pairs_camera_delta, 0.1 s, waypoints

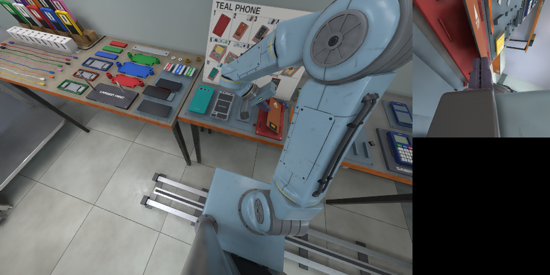R 241 -117 552, 78 49 39, 54 -23 -81, 1. Base. Camera 1310, 0 -46 -89

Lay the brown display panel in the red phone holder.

position x=+0 y=+0 z=+1 rotation rx=+0.3 ry=-0.3 rz=+0.2 grip=-1
